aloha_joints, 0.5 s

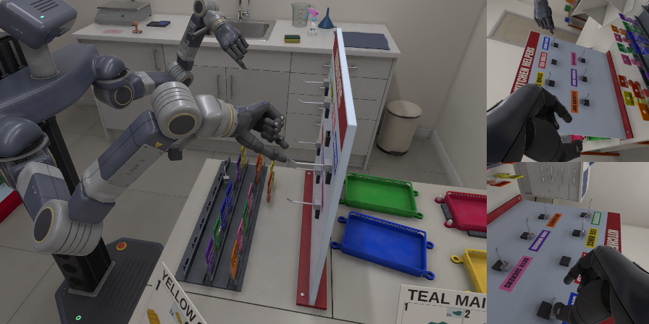R joints 34 98 -45 59 91 -73 -83, 679 -186 415, 82 -1 -58, 1 100 1, 16, tips 15 24 125, 15 69 126, 7 42 71, -10 41 63, -22 41 56. L joints 62 85 -27 83 98 -96 -58, 499 340 383, 60 0 -80, -29 93 -22, 16, tips 15 -25 124, 15 -69 126, 6 -43 74, -10 -40 66, -21 -39 59. Torso joints 451. Base. Camera 705 -726 788, -15 78 -60, 98 18 0
[1.085, 1.484, -0.466, 1.441, 1.706, -1.671, -1.009, 0.17, 0.015, -0.025, 0.124, 0.015, -0.069, 0.126, 0.006, -0.043, 0.074, -0.010, -0.040, 0.066, -0.021, -0.039, 0.059, 0.602, 1.714, -0.779, 1.029, 1.588, -1.267, -1.453, 0.17, 0.015, 0.024, 0.125, 0.015, 0.069, 0.126, 0.007, 0.042, 0.071, -0.010, 0.041, 0.063, -0.022, 0.041, 0.056, 0.451, 0.000, 0.000, 0.000]

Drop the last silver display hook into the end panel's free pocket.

[1.083, 1.488, -0.466, 1.436, 1.705, -1.671, -1.008, 0.17, 0.016, -0.025, 0.124, 0.016, -0.068, 0.125, 0.006, -0.043, 0.075, -0.010, -0.040, 0.066, -0.022, -0.039, 0.059, 0.641, 1.655, -1.030, 1.605, 1.152, -1.144, -0.629, 0.16, 0.015, 0.024, 0.125, 0.015, 0.068, 0.125, 0.007, 0.042, 0.073, -0.010, 0.040, 0.065, -0.021, 0.040, 0.059, 0.449, 0.000, 0.000, 0.000]
